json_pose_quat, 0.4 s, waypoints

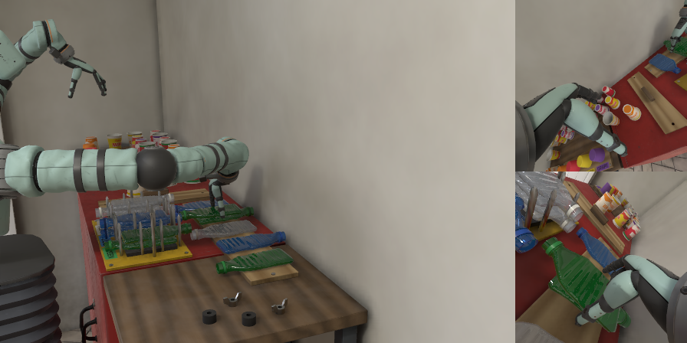R 613 -148 40, 0 1 -100, 21 98 1, 58, tips 13 -9 104, 12 88 104, 5 36 62. L 398 250 341, 0 0 -100, -100 0 0, 81, tips 13 10 103, 18 -89 104, 3 -90 105. Base. Camera -54 -1397 506, 52 82 -25, 84 -54 -2
{"right": {"position": [0.613, -0.148, 0.040], "rotation": [0.001, 0.107, 0.994, 0.003], "gripper": 0.058, "thumb": [0.013, -0.009, 0.104], "index": [0.012, 0.088, 0.104], "middle": [0.005, 0.036, 0.062]}, "left": {"position": [0.398, 0.250, 0.341], "rotation": [0.001, 0.707, -0.707, 0.000], "gripper": 0.081, "thumb": [0.013, 0.010, 0.103], "index": [0.018, -0.089, 0.104], "middle": [0.003, -0.090, 0.105]}, "base": [0.000, 0.000, 0.000]}

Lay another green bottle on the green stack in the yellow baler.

{"right": {"gripper": 0.047, "thumb": [0.012, -0.001, 0.105], "index": [0.012, 0.080, 0.105], "middle": [0.005, 0.037, 0.062]}}
